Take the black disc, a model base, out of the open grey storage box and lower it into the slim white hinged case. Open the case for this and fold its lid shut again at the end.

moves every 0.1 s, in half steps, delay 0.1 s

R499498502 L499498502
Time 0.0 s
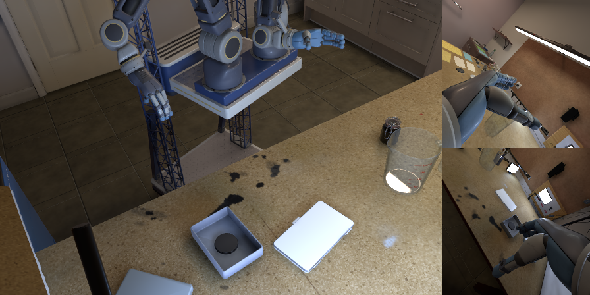C542 R444658470500600500572500430081t513490603i518589604m503590605r489590602e468573540 L563635502526486404404504473081t513510603i518411604m503411605r489410602e535575575

Lm500501500
Li498500500m500516499r500509501
Li496500500m500537488r500536496
Li496500500m501548468r502554473
Li497500500m502537463r502546457
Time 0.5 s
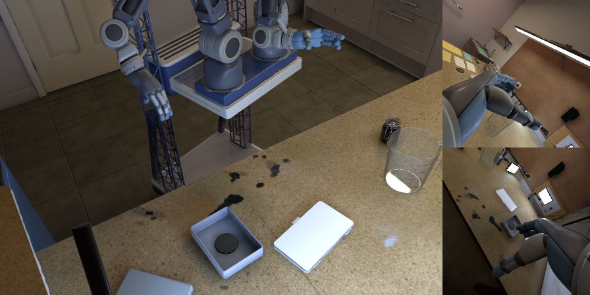C542 R444658470500600500572500430081t513490603i518589604m503590605r489590602e468573540 L563635502526486404404504473074t513510603i515411604m503436600r489432602e535575575

Lm502518471r502523461
Lr501505479
Lm500502494r500501493
Lm500500496r500500496
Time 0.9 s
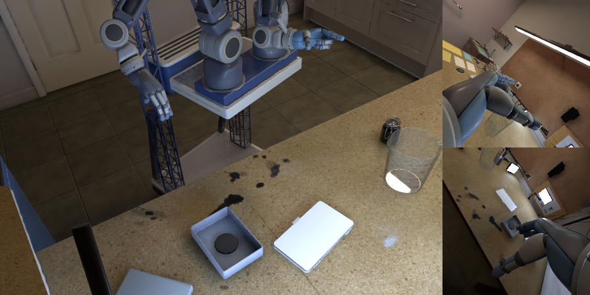C542 R444658470500600500572500430081t513490603i518589604m503590605r489590602e468573540 L563635502526486404404504473060t513510603i513411604m505464566r491467560e535575575

Rt506503501i500503499m500501500 Lr500499496
Rt531522501i501508497m500508499r500503499
Rt549548489i503521488m500519496r499511496
Rt544570472i504527481m500530487r497524487
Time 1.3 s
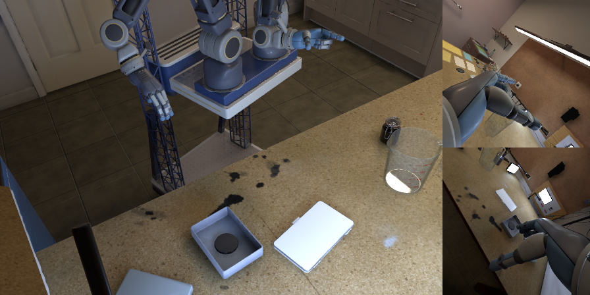C542 R444658470500600500572500430081t530499605i518593603m503594605r489591602e468573540 L563635502526486404404504473061t513511603i513411604m505463563r491466556e535575575

Rt512577460i504524481m500529483r496526483
Rt490556467i502514486m500517489r497519486
Rt482531481i501504496m501510491r498508494
Rt489511494i500499501m501503497
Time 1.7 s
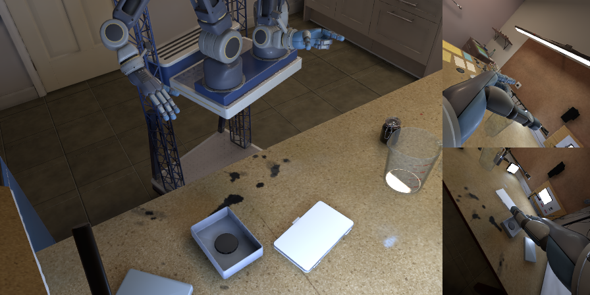C542 R444658470500600500572500430030t557579566i522619584m503625590r486618585e468573540 L563635502526486404404504473061t513511603i513411604m505463562r492466555e535575575

Rt496503499i499483510m500492505r500495504
Rt501499502i498464511m500470513r502480511
Rt501497503i498455503m500453508r503461509
Rt503496503i498466495m500456499r503457502
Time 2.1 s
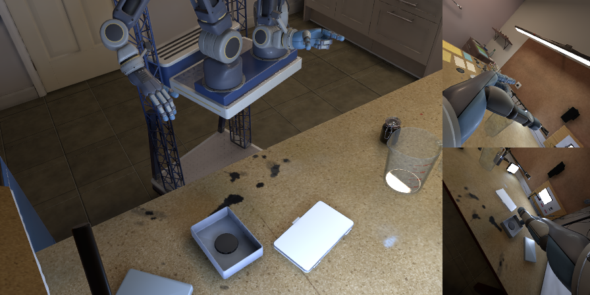C542 R444658470500600500572500430004t551584564i521594595m504608598r486607593e468573540 L563635502526486404404504473061t513511603i513411604m505463562r492466555e535575575

Rt505495502m500472494r502468495
Rt500499501i500494496
Rt501499501m500496498r500494496
Rr500497497
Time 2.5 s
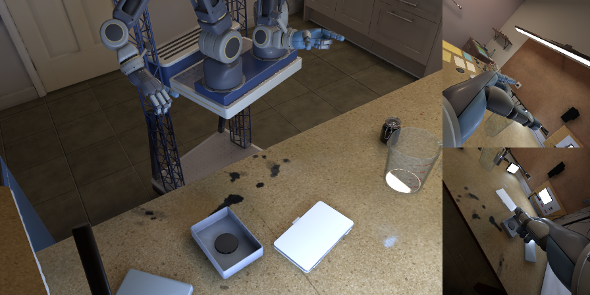C542 R444658470500600500572500430000t554581567i519569589m504572594r489569591e468573540 L563635502526486404404504473061t513511603i513411604m505463562r491466555e535575575

Rr500498498
Le509500498
Rt501499500
L499500502t500496501i500504501e516502496
R510502495t500500499 L497506497504502493500t500488501i500511501e517506486
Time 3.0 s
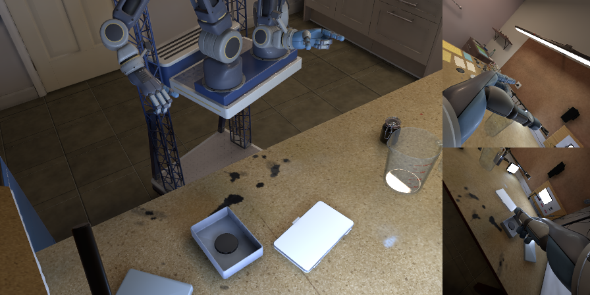C542 R444658470500600500572500430000t555580567i520568588m504571593r489566589e468573540 L563635502526486404404504473061t513511603i513411604m505463562r492466555e536575575

R523506486498500499500 L497514491510506486500t500489501i500513501
R532510476499500498500 L493522483515508479500t500487500i500513500
R538514472497500497500 L492530479518510476500t500489500i500513500
R545516468 L490532476519510472500t500488500i500513500
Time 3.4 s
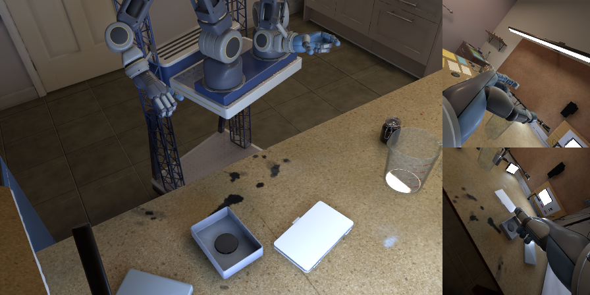C542 R448659466501600500572499430000t554580567i520568588m504571593r489566589e469573539 L562639499521490403404515477042t513499605i513425605m505463562r492466555e539577570

R550516465497500497500 L490532476521510471500t500495500i500505500
R553516462 L491532474521512471500t500489499i500509499m500500499r500500499
R553516462497500497500 L491530474521512471500t500499500i500503500m499500500r501500500
R553518462497500497500 L491532474521512471500t500497500i500503500m499500500r500500501
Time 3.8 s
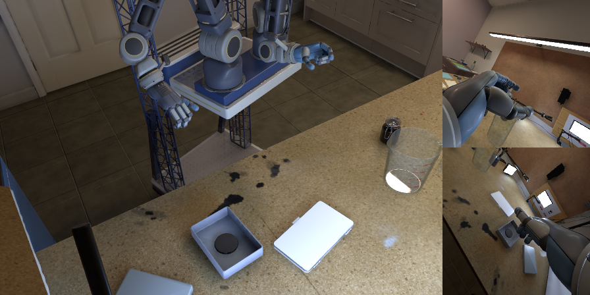C542 R459663458502600498572497430000t554580567i520568588m504571593r489566589e469574535 L560647493513502401408538489026t513488604i513436605m505463562r491466555e541582561

R551518461497500497500 L491532474521512473500t500499500m500500501r500500501
R551516461497500497500 L491532474521510473500t501483497i501516497m501500499r500500499
R553516464497500497500 L488530476521510471500t500497500i499501500m501500500r500500499
R553516464497500497500 L488532476521512471500t500490498i500509498m500500499
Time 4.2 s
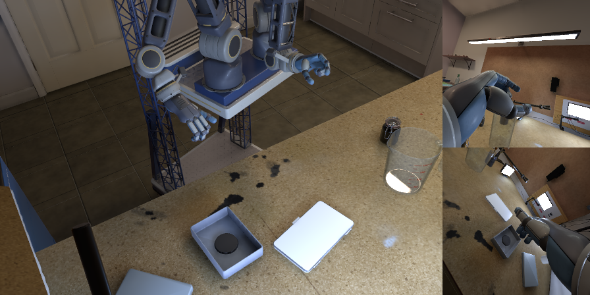C542 R471668449505600496572494430000t554580567i520568588m504571593r489566589e470576529 L558654487506516402418558504018t513483604i513441605m505464562r492466556e542587554

R553516462497500497500 L489532474521512471500t499506501i499492501m500500501r500500501
R551518461497500497500 L491530474521510471500
R551516461497500497500 L491532474521510473500
R553516462496500499500 L489532474521512473500
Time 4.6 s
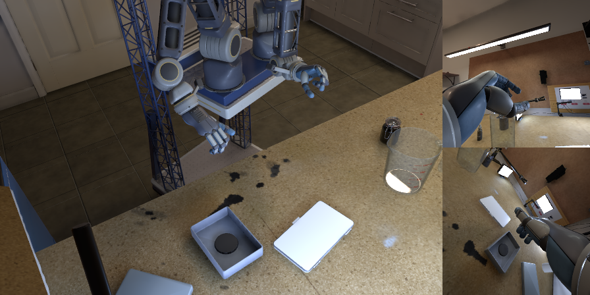C542 R483672440507600494571491431000t554580567i520568588m504571593r489566589e470579522 L556662481504531405434572521014t512480604i513442605m505464562r492466556e542590550

R553516462497500497500 L489532474521512471500
R553518464497500497500 L489530474521510471500
R551518461497500497500 L489532474521510473500
R553516462497500497500 L489532474521512473500
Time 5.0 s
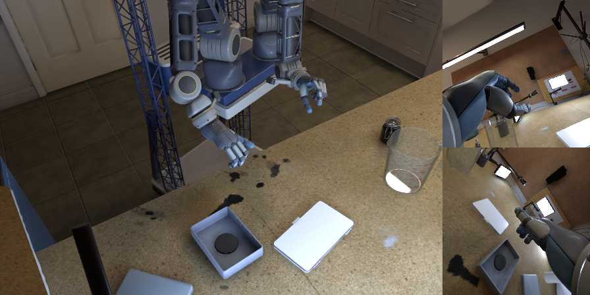C542 R494676431509599492571488431000t554580567i520568588m504571593r489566589e471583514 L553670474504545411454580538019t512483604i513439605m505464563r492466556e541593547

R553516462497500497500 L489532474521512471500
R551516461497500497500 L489532474521510471500
R551516461497500497500 L489532474521510471500
R553516464496500499500 L487532473521512473500e497510491
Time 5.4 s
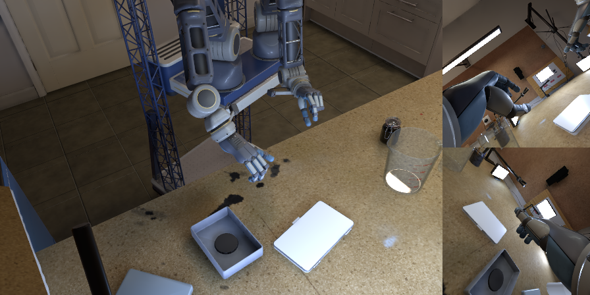C542 R506681421511599490571485431000t554580567i520568588m504571593r489566589e473588505 L551678468508558419475580554019t512483604i513439605m505464563r492466556e538596544

R553518464496500499500 L487532473521512473500
R553518462497500497500 L489532474521510471500
R551516461497500497500 L487532473521510471500
R551516461495500496500 L488532471521512471500
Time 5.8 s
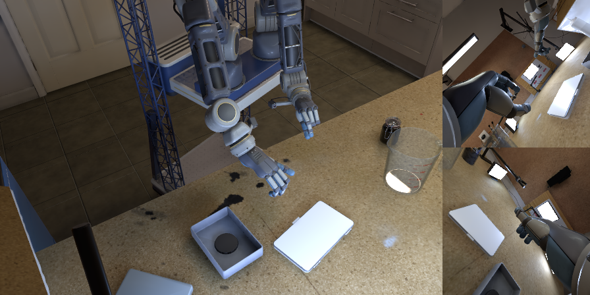C542 R518685412512599488571483431000t554580567i520568588m504571593r489566589e477595497 L549686462516568428498573568019t512483604i513439605m505464563r492466556e536598541

R553516462 L487532473521512473500
R553516462497500497500 L487532473521510473500
R553516462497500497500 L489532474521510471500
R553520464 L487534473521510471500
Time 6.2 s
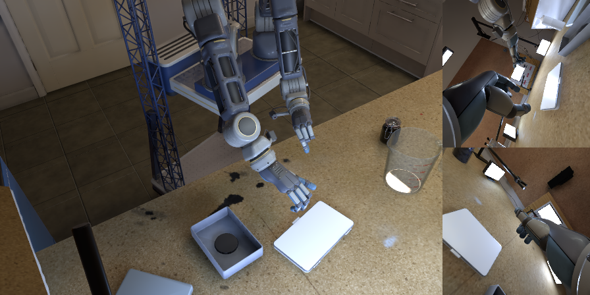C542 R530689403515598486570480432000t554580567i520568588m504571593r489566589e483603489 L547694456525574438518560578019t512483604i513439605m505464563r492466556e532601539

R553522468 L489534474521510471500
R552528474 L487532473521512471500
R552536480501500502500 L487532473521512473500
R549542490505500506500 L486534469519514472500
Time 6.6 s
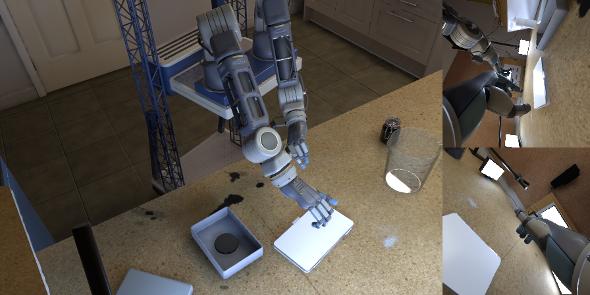C542 R542695396515598486570479432000t554580567i520568588m504571593r489566589e492611483 L544702450538576447537540584019t512483604i513439605m505464563r492466556e527606535

R544546499508500509500 L486534464519516472500
R536546505507500511500 L486534462518520476500
R531542509507500511500 L487532461515524479500
R524538511508500509500 L487528459511524483500
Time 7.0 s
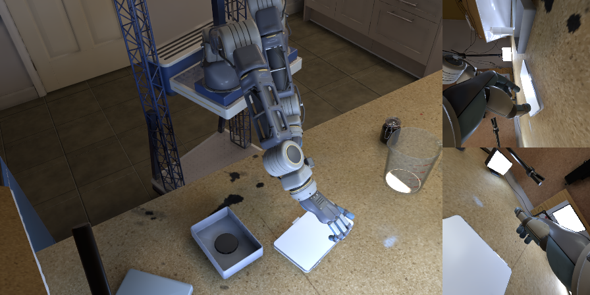C542 R551705394509599491571487431000t554580567i520568588m504571593r489566589e504620480 L542710442547575453553518583019t512483604i513439605m505464563r492466556e523613531

R521536513508500509500 L487524461510524486500
R517530511508500509500 L491520466507522490500
R518526510507500506500 L492516471507520492500
R512520508505500506500 L492512477504516493500
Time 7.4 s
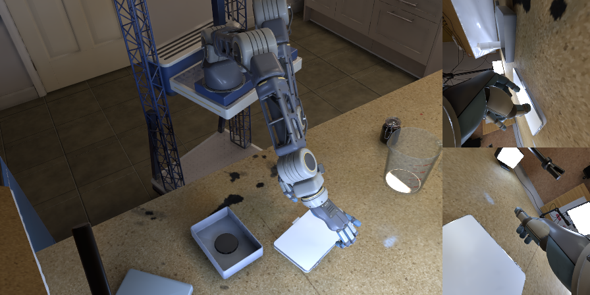C542 R556714396503600497572496431000t554580567i520568588m504571593r489566589e513625480 L539716433547573451569505573019t512483604i513439605m505464563r492466556e528621526

R510516507 L494508484504512495500
R507508504501500502500 L496504493
L498500499500502500500
L499498502
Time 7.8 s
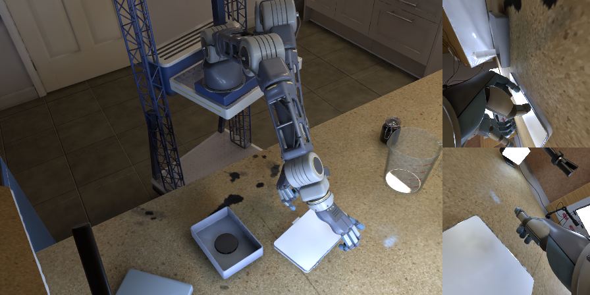C542 R559718397500600500572500431000t554580567i520568588m504571593r489566589e517629480 L538719428545573449575500566019t512483604i513439605m505464563r492466556e532624524

R499496504
hold
hold
hold
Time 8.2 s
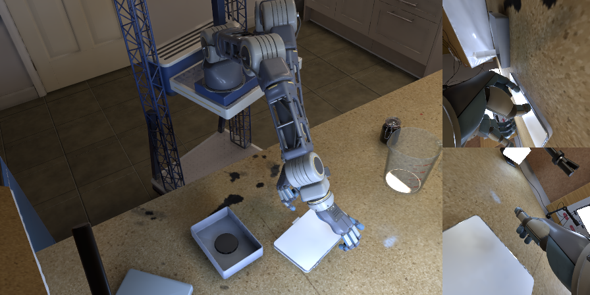C542 R559718398499600500572500431000t554580567i520568588m504571593r489566589e517629480 L538719428545573449575500566019t512483604i513439605m505464563r492466556e533625524

L499496504
R499496504 L499494504
hold
R499496502
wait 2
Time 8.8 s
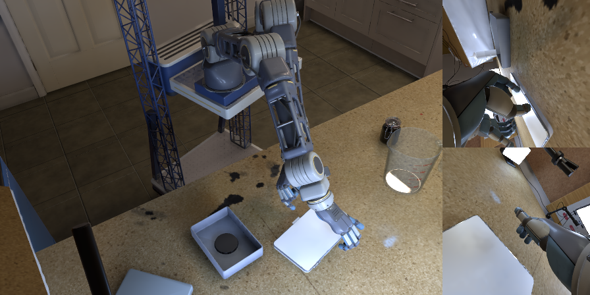C542 R558717398499600500572500431000t554580567i520568588m504571593r489566589e517628480 L538719429545573449575500566019t512483604i513439605m505464563r492466556e532624525

hold
Le508500500
Le517500499
R502500507 L499500498e520504498
R507510519502504501500 L492506485501500498500e512518493
R511520526505506504500 L490514476e508532488
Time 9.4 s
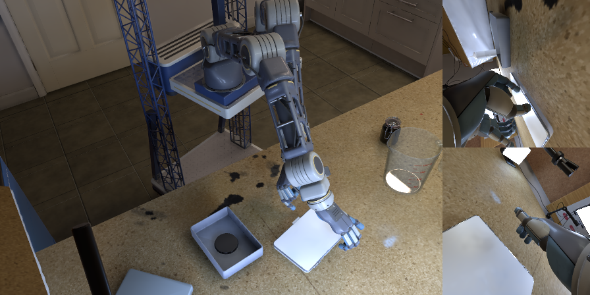C542 R559718398500600500572500431000t554580567i520568588m504571593r489566589e517628480 L538719428545573449575500566019t512483604i513439605m505464563r492466556e535624524

R508526523505504504500 L490520476e508536488
R504528516503502503500 L494522484e510534488
R499526510 L496522493
R500516506 L501516498
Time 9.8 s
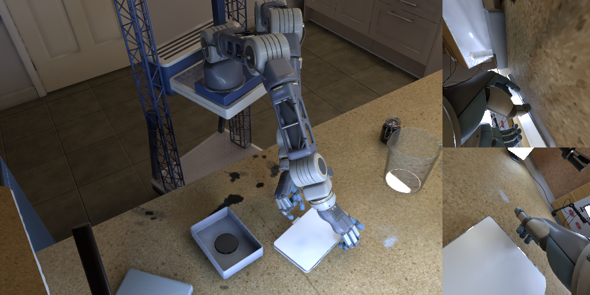C542 R560724402497600503570504428000t554580567i520568588m504571593r489566589e520629481 L536723423546573449575499566019t512483604i513439605m505464563r492466556e537631522

R499506502
R499500502 L501500502
hold
hold
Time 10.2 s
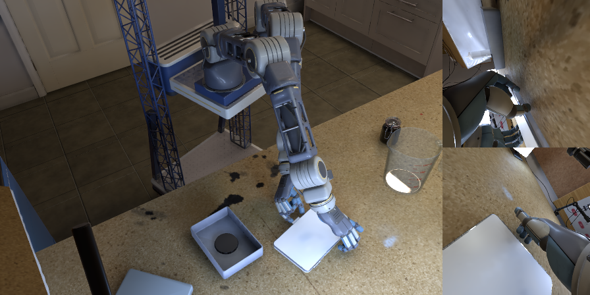C542 R560726403497600504570505428000t554580567i520568588m504571593r489566589e520631480 L536725422545573449575499566019t512483604i512439605m505464563r492466556e537633521

R496500507 L502500499503506497500
R490504512 L505498497507512492500
R490502512 L507498496506508493500i501500501
R491498510 L508500494
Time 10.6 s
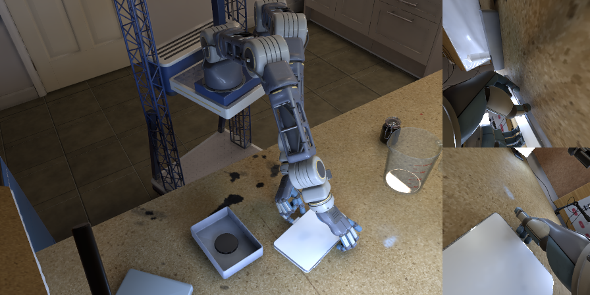C542 R559727404497600504570505428000t554580567i520568588m504571593r489566589e519630480 L537725422545573448578496563019t512483604i512439605m505464563r492466556e540634521

R493496510 L508500494
R493498508 L510502495
R494500507
Ri499498500r500497500 L507502498i500499500
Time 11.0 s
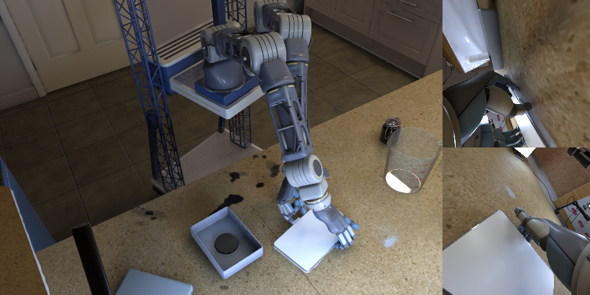C542 R558727405497600503570504428000t554580567i520570588m504571593r489568589e518628480 L538725421545573449579495562018t516482604i513440606m505464563r492466556e542635521

Ri499497500r500496500 Lt495501500
R496500505i499496500r500495499
Rr501494499 L507502498498500499500t494501501
Ri500495499 L509500498491496508500t493501501i500498501
Rm501499500r501494499 L509498498485490516500
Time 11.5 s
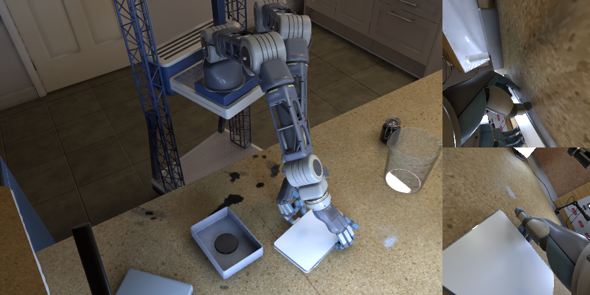C542 R558727405497600503570504429000t554580567i519570589m504571593r489569589e518628480 L538725421545573449578496562018t515482604i513440605m505464563r492466556e542635521

Ri500495499r500493499 L509498497488492513500t493501500i500499500
Ri500494499m500499500 Lt494502500
Rr500492498
hold
Rr501492498 L510498495496502501500i499499500
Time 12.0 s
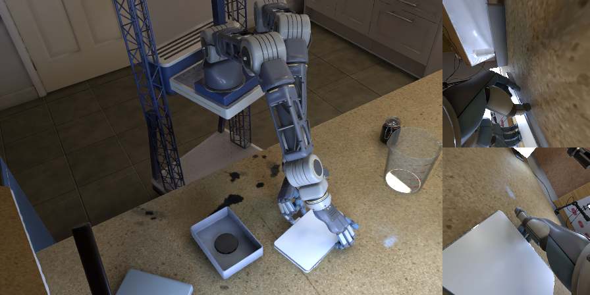C542 R558726405497600503570504429000t554580567i519569588m504571593r488568589e518628480 L538725421542573447575505566018t513482605i513439606m505464563r492466556e541635521

Ri500494499 L511496497489502509500
Rr501492498 L511494497482500518500
Rr501492498 L511494497485500514500
Ri500494499 Lt496502500i498499500
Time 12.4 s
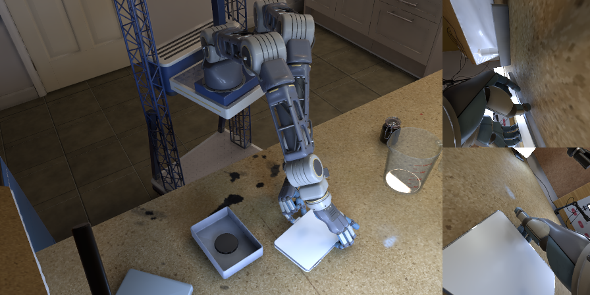C542 R559726405497600503570504429000t554580567i519569588m504570593r489567589e518628480 L538724421537573442574514565018t511482605i513439606m505464563r492466556e545635521

Rr501491498 Li498499499
Ri500493498 Lt497503500
Rr500491498 Li498499499
L512494495489502509500t498503500
Rr500491498 L514492496482500518500i497499500
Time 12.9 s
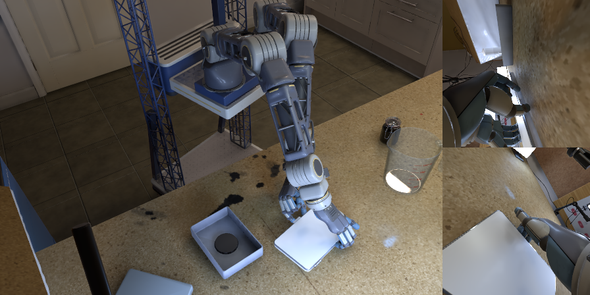C542 R559726405497600503570504429000t554580567i520568588m504570593r489567589e518628480 L538724421536572441574517565018t511482604i513439605m505464563r492466556e546635521

L514494496485500514500t501500500i498499500
Lt503494500i500505500m500500499r500500499
Rr501490498 Lt504489498i501511498m500500497r500500497
Lt504486497i501514497
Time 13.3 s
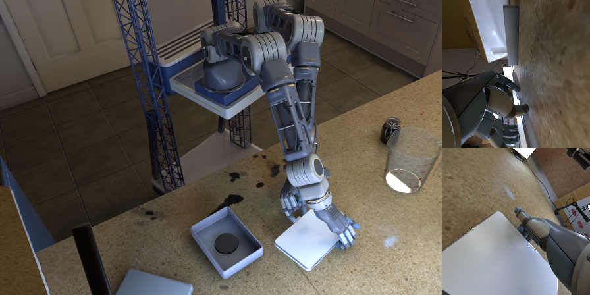C542 R559726405497600503570504429000t554580567i520568588m504570593r489567589e518628480 L538724421530570436573527563017t510481604i514438605m505464563r492466556e551637522

L511496493497500503500t502493499i500509498m500500497
R493504504 L512494495494500507500t499501501i499501500m500500497r500500498
R493506504r500493497 L514494496491500508500t499506502i498496502r500500498
R491508503i500497500 L515494498486500512500t499508502i498494502m500500497r500500498
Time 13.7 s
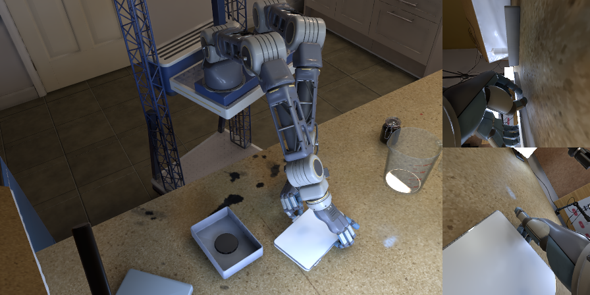C542 R559727405497600503570504429000t554580567i520566587m504570593r490564589e518628480 L538724421527570434573530562001t514470602i515449603m505463559r492466553e552638522

R490506505 L515492498483498516500i498494501r500499498
Rr499494498 L513494498488498511500t498507501m500499500r500499499
Ri499499500 Li499497501m500500502r500499501
R493502504r499494499 Lt499506501i498495501m500500505r500500505
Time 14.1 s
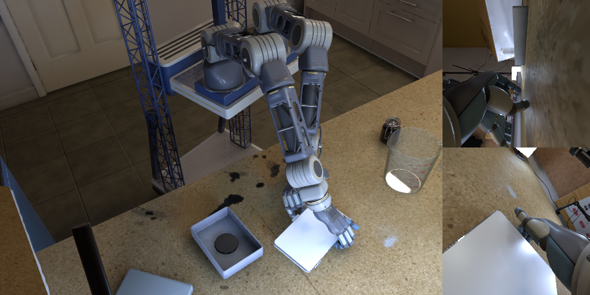C542 R559728405497600503570504429000t554580567i520565587m504570593r489564588e518629480 L538723421520566428570542558011t513477604i514443604m505463556r492465550e557641522

Ri499500500r500495499 Lm500500505
Li498497500r500501504
Ri500501501m500501500 Li497500500
Ri500501501
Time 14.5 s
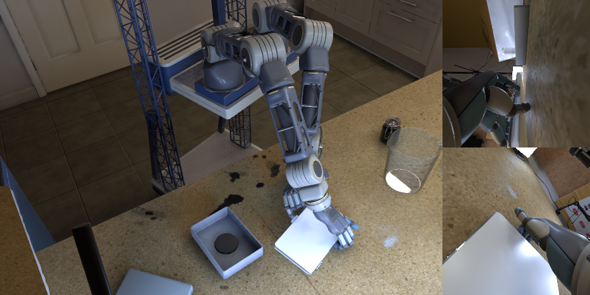C542 R558728405497600503570504429000t554580567i519565587m504570593r488565589e517629480 L538723421520566428570542558019t512481604i514436606m505463562r492466555e557641522

Ri500502501 Li498503500
Rr501494499 Lt500503500i498504500
Lt501503500i499505499
Rm500500501 Li499506499
Li499507499
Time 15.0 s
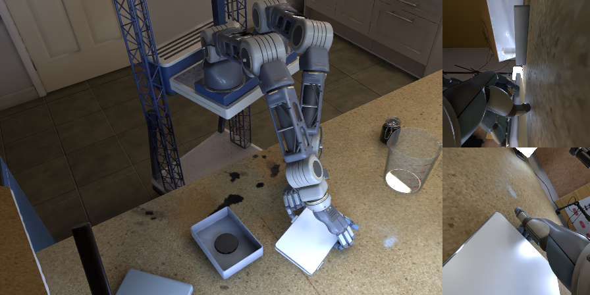C542 R558728406497600503570504429000t554580567i519567588m504571593r489566589e517629480 L538723421520566428570542558020t512482604i512435606m505463562r492466556e557641522

hold
Li499506499
hold
hold
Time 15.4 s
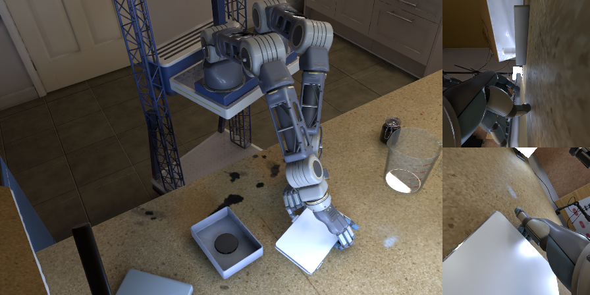C542 R558728406497600503570504429000t554580567i519567589m504570593r489566589e517629480 L538723421520566428570542558019t512482604i512439605m506463562r492466556e557641522

Rm501501501 Li499504500
hold
Ri501500499r500493498 Li499503500
Li499502500
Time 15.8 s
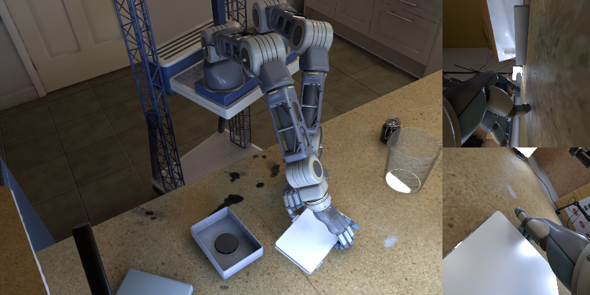C542 R558728405497600503570504429000t554580567i519567589m504570593r489567589e517629480 L538723421520566428570542558018t512482604i513441605m506463562r492466556e557641522

Lt502502501
Li499501500
Rm500501500
Rm499501500 Li499500500
Rr500492497
Li499500500
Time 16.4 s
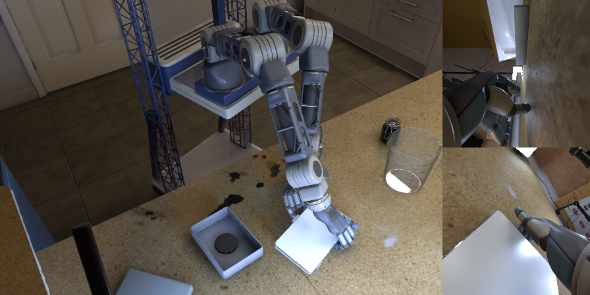C542 R558728405497600503570504429000t554580567i520568588m504571593r489567589e517629480 L538723421520566428570542558018t512482605i513440605m506463562r492466556e557641522

Rm500501501 Lt502503500i499500500
hold
hold
L509500498
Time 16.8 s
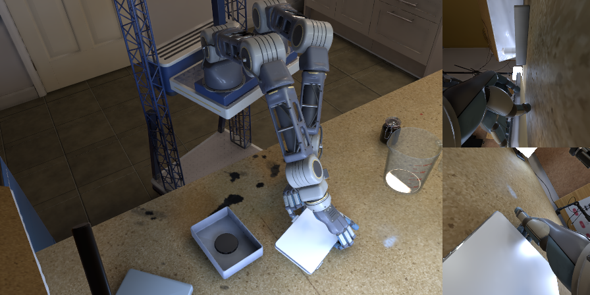C542 R558728406497600503570504429000t554580567i520567588m504571593r489566588e517629480 L538723421520566428570542558019t512482605i513439606m506463562r492466556e557641522

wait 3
Rr500492498 Li499502499
hold
hold
Li498503500
Rm500502501 Le513506504
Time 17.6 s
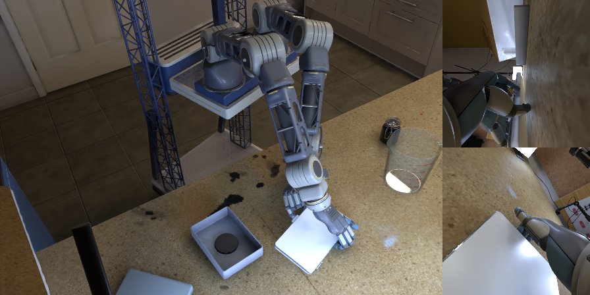C542 R558728406497600503570504429000t554580567i520567588m504571593r488566588e517629480 L538723421520566428570542558019t512482604i513438605m506463562r492466556e557641522

Le534518506
Li499503500e547524510
Le548526512
Rr501492498 Lt503503500e547532512
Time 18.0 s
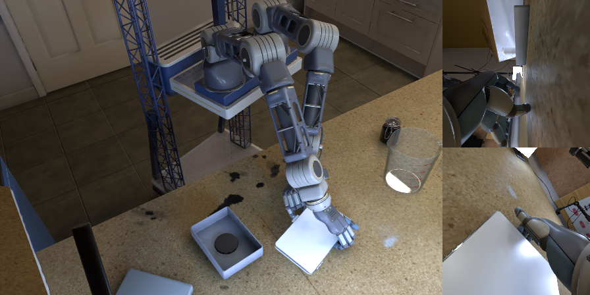C542 R558728406497600503570504429000t554580567i520567588m504571593r488566589e517629480 L538723421520566428570542558019t512482604i512439605m506463562r492466556e563643524

Le546534514
Le542534515
Le538536513
Le537540515
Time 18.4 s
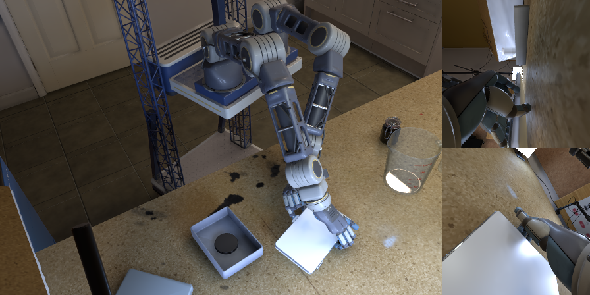C542 R558728406497600503570504429000t554580567i520567588m504571593r489566589e517629480 L538723421520566428570542558019t513483604i512439605m506463562r492466556e572649526

L504500499506490495500t503502500e502504501
R495500503 L500500500514478488500
R494498500 L496498499518472482500t503503501
R496498501m500501501r500492498 L496500501518470480500i500502499
